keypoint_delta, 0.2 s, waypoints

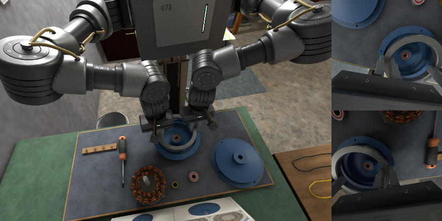R -49 575 300, 0 100 1, -98 0 -22, 15. L 91 576 331, -1 100 0, -98 -1 -22, 14. Base. Camera 672, -3 81 58, 100 4 0

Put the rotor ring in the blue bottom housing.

R500526501487499494515500501 L499525500517501503489501496 B500500500
